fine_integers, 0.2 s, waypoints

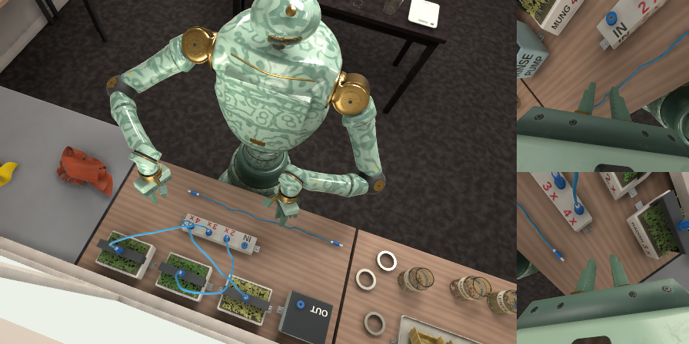R 464 -247 168, 24 11 -96, 91 -37 18, 26. L 375 171 129, 36 4 -93, -75 -58 -31, 26. Base. Camera 747 139 1226, -43 -8 -90, -34 94 7
46396,-24696,16752,25304,17417,4050,2620,37471,17137,12871,-25904,13218,-4534,2613,0,0,0

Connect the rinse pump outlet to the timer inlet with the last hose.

41888,-20998,14752,23496,18363,720,2620,36997,24401,12871,-24141,15576,-1080,2613,-38,4,-1
